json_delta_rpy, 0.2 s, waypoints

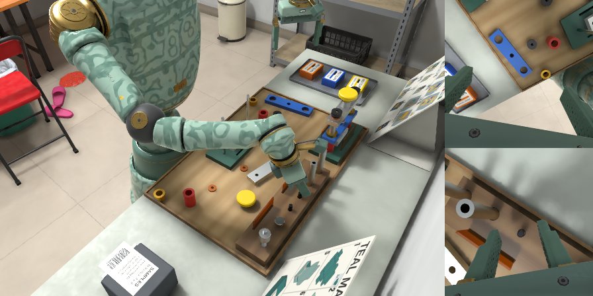R 654 -101 93, 30 30 -91, 71 -70 0, 46. L 439 209 280, 1 0 -100, -71 -71 0, 110. Base. Camera 870 -676 822, -45 54 -71, 79 61 -4

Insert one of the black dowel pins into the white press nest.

{"right": {"position": {"x": -0.2, "y": 1.3, "z": -16.6}, "rotation": {"roll": -0.1, "pitch": -0.4, "yaw": 0.0}, "grip": 0.27}, "left": {"position": {"x": -0.1, "y": -0.1, "z": 0.0}}, "base": {"forward": 0.2, "left": -0.2, "turn_left": 0.0}}
